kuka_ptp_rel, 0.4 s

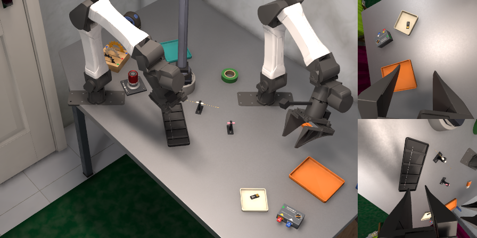R joints 50 -4 111 56 74 19, 195 -47 117, -3 39 -92, -54 77 34, 34. L joints -31 -12 128 50 63 77, 337 330 111, 43 -28 -86, -89 -29 -35, 75. Camera 1420 -71 1410, -67 3 -74, 2 100 3

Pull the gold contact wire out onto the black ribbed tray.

R: PTP_REL {A1 11.07, A2 -1.31, A3 3.67, A4 -4.24, A5 2.05, A6 -5.47}
